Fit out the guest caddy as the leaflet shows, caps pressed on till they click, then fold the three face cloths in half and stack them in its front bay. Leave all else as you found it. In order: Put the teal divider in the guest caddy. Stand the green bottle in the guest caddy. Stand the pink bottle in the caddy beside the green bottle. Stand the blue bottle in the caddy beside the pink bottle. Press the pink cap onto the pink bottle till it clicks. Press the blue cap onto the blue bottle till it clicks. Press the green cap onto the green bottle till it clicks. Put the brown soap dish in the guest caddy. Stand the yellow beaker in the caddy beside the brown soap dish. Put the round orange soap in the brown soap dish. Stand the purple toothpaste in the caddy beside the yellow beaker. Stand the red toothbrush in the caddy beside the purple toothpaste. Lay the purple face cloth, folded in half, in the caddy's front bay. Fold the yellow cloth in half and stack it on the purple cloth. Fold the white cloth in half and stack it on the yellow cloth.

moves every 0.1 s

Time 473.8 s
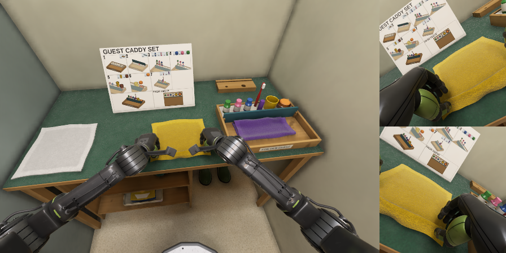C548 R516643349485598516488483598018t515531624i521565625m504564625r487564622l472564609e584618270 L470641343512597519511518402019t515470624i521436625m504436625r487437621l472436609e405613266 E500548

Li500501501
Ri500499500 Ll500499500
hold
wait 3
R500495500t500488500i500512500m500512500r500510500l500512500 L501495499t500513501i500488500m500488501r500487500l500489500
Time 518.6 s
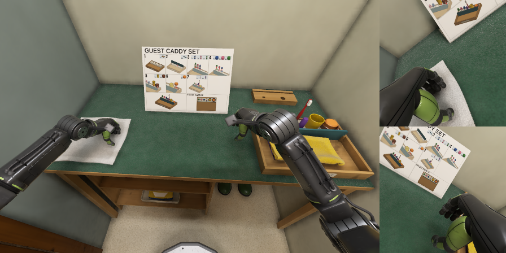C548 R544617348487598514507486599046t515516624i521577626m504577625r488578622l473580609e593613270 L421647365507600503493503400046t515483624i521422625m504422625r487422622l472420609e388595268 E500548

L509502498
L511502498m500500501
L513502498
L514502497
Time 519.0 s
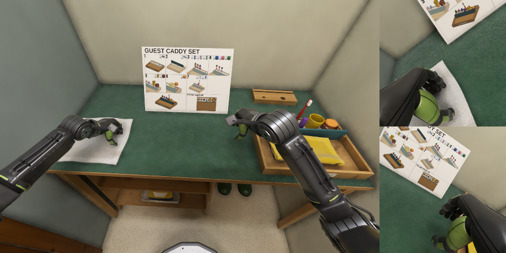C548 R544617348487598514507486599046t515516624i521577626m504577625r488578622l473580609e593613270 L424647364507600503493503400046t516484624i521422625m504423626r487422622l472420609e389596269 E500548

L514502497t503501501
L514502497
L514502497
L514502498t502500500
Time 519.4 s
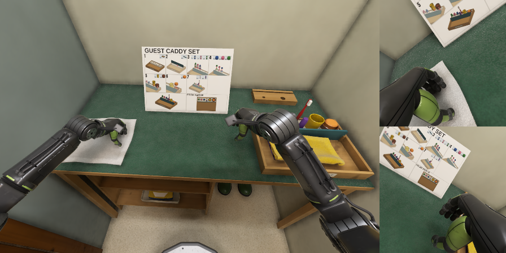C548 R544617348487598514507486599046t515516624i521577626m504577625r488578622l473580609e593613270 L429647364507600503493504400046t516484625i521422625m504423626r487422622l472420609e390597269 E500548

L514502498
L514502497m500499499
L514502497
L513502498
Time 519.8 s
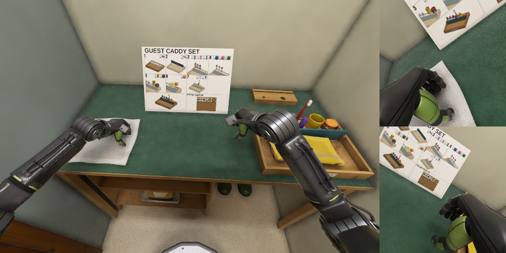C548 R544617348487598514507486599046t515516624i521577626m504577625r488578622l473580609e593613270 L434647364507600503493503400046t515483624i521422625m504423625r487422622l472420609e392599270 E500548

L514502498
L514501497
L514501497
L513502498t503501500
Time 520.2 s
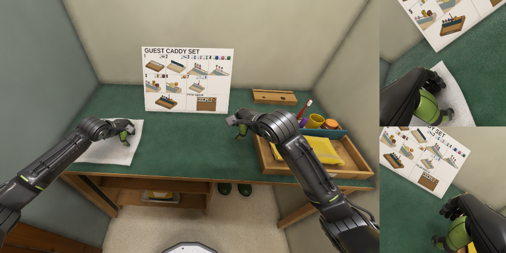C548 R544617348487598514507486599046t515516624i521577626m504577625r488578622l473580609e593613270 L438647363507600503493503400046t515484624i521422625m504422625r487422622l472420609e394600271 E500548

L513502498m500500501
L514501498
L514501497
L514502497
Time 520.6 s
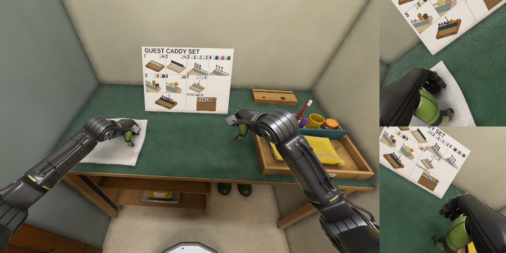C548 R544617348487598514507486599046t515516624i521577626m504577625r488578622l473580609e593613270 L443647363507600503493503400046t515484624i521422625m504423626r487422622l472420609e396602273 E500548

L513502498
L513501498
L511501498
L509502498
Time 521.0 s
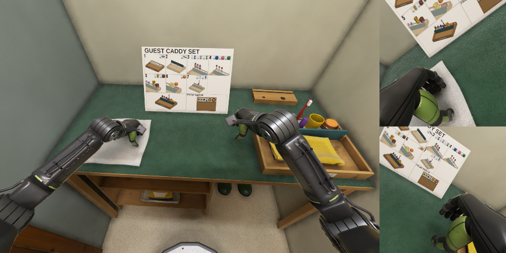C548 R544617348487598514507486599046t515516624i521577626m504577625r488578622l473580609e593613270 L447647363507600503493503400046t515484624i521422625m504423626r487422622l472420609e398603274 E500548

L507502498t503500501
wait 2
L503502498
Lt504500500m500499500
hold
